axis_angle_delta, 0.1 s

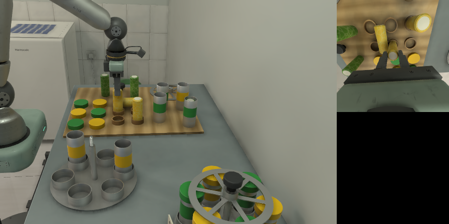R 436 62 956, 0 0 -100, 0 -100 0, 31. Base. Camera 466 -972 1414, 14 87 -47, 99 -13 5

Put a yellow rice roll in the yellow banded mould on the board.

position: 0.1 0.0 2.6; rotation: 0.24 -0.95 0.22 0.1; gripper: 3.0
